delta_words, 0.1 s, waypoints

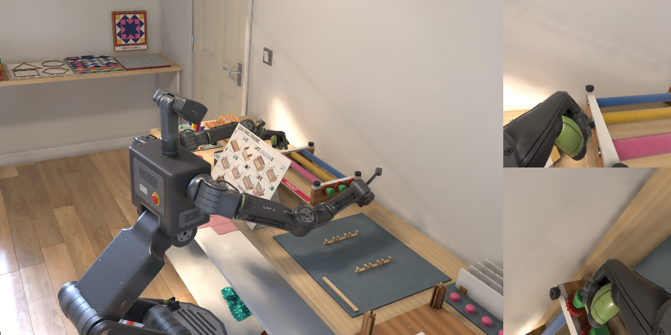R 499 967 1832, -20 17 97, 73 68 3, 0, tips 21 44 80, 17 46 124, 6 43 74, -10 40 66, -22 39 59. L 219 962 2158, 57 74 -35, -73 27 -63, 0, tips 21 -44 80, 18 -45 123, 6 -43 74, -10 -40 66, -22 -38 60. Base. Camera 1857, 3 44 90, 100 -6 0

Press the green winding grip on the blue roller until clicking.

R right 7 near 12 ccw 1t500500500i500501501m500500501r500500500l500500500 L near 1 tipaway 0t501499500i501503499m500500501r500500500l500500500 B499500500
